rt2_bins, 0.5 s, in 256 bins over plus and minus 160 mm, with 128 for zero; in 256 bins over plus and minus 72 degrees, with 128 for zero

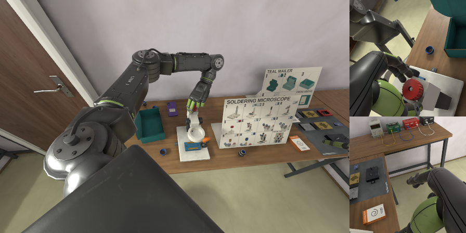R 634 -282 272, 66 17 -73, 25 -97 0, 96, tips 15 -11 123, 23 103 125, 7 105 125, -10 40 66, -21 39 59. L 468 273 235, 1 0 -100, 99 13 1, 45, tips 17 -17 125, 24 -78 126, 6 -77 125, -10 -41 59, -22 -40 53. Base. Head 43 50. Camera 82 53 668, 47 44 -76, 68 -74 0

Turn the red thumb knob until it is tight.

0 128 128 128 128 128 128 0 128 128 128 128 128 128 128 128 128 128 128 128 128 128 128 127 127 128 127 129 225 134 127 128 128 128 129 127 128 129 129 128 129 132 129 129 132 128 128 128 128 128
